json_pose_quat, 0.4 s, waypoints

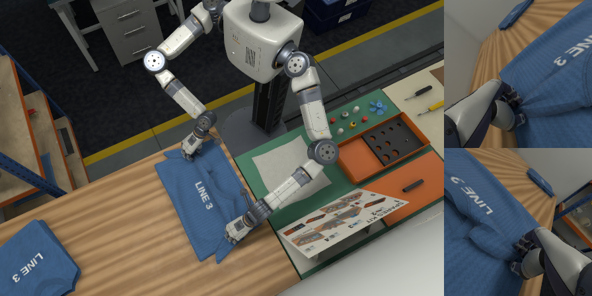R 510 35 820, 0 0 -100, 99 -15 0, 19, tips 14 29 124, 21 65 125, 4 60 124, -13 63 121, -28 63 109. L 636 411 819, 0 0 -100, -95 32 0, 19, tips 15 -29 124, 21 -63 125, 4 -63 125, -12 -62 121, -28 -64 109. Base. Camera 820 589 2201, -28 -32 -91, -69 72 -4
{"right": {"position": [0.510, 0.035, 0.820], "rotation": [0.001, 0.757, 0.653, 0.001], "gripper": 0.019, "thumb": [0.014, 0.029, 0.124], "index": [0.021, 0.065, 0.125], "middle": [0.004, 0.060, 0.124], "ring": [-0.013, 0.063, 0.121], "little": [-0.028, 0.063, 0.109]}, "left": {"position": [0.636, 0.411, 0.819], "rotation": [0.002, 0.585, -0.811, -0.001], "gripper": 0.019, "thumb": [0.015, -0.029, 0.124], "index": [0.021, -0.063, 0.125], "middle": [0.004, -0.063, 0.125], "ring": [-0.012, -0.062, 0.121], "little": [-0.028, -0.064, 0.109]}, "base": [0.000, 0.000, 0.000]}

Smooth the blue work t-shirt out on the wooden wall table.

{"right": {"position": [0.504, 0.038, 0.818], "rotation": [-0.002, 0.757, 0.654, -0.002], "gripper": 0.041, "thumb": [0.014, 0.019, 0.124], "index": [0.021, 0.073, 0.125], "middle": [0.004, 0.080, 0.126], "ring": [-0.013, 0.072, 0.121], "little": [-0.028, 0.074, 0.109]}, "left": {"position": [0.630, 0.413, 0.818], "rotation": [0.003, 0.585, -0.811, -0.001], "gripper": 0.036, "thumb": [0.014, -0.023, 0.124], "index": [0.020, -0.075, 0.124], "middle": [0.004, -0.076, 0.124], "ring": [-0.012, -0.072, 0.121], "little": [-0.028, -0.073, 0.109]}}
